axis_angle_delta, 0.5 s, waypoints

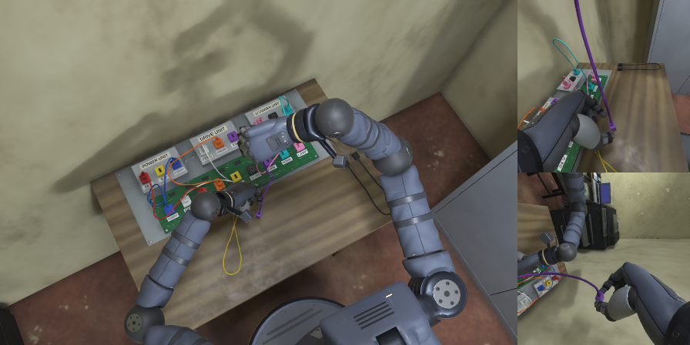R 541 14 510, 68 18 -71, -26 97 0, 5, tips 15 32 124, 16 58 125, 6 45 62, -10 43 56, -22 42 51. L 486 13 143, -35 -19 -92, -57 82 5, 16, tips 15 -25 124, 15 -69 126, 6 -43 74, -10 -40 66, -22 -39 59. Base. Camera 152 223 1489, 30 -19 -94, -47 -88 3

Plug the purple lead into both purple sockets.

right position: 0.0 0.0 0.0; gripper: 0.0; thumb: 0.2 1.6 -0.5; index: 0.2 -1.5 -0.6; middle: 0.0 0.0 0.0; ring: 0.0 0.0 0.0; little: 0.0 0.0 0.0
left position: -0.8 -0.5 -2.2; rotation: -0.97 0.12 0.19 0.4; gripper: 1.6; thumb: 0.0 0.0 0.0; index: 0.0 0.0 0.0; middle: 0.0 0.0 0.0; ring: 0.0 0.0 0.0; little: 0.0 0.0 0.0
base: 0.0 0.0 0.0
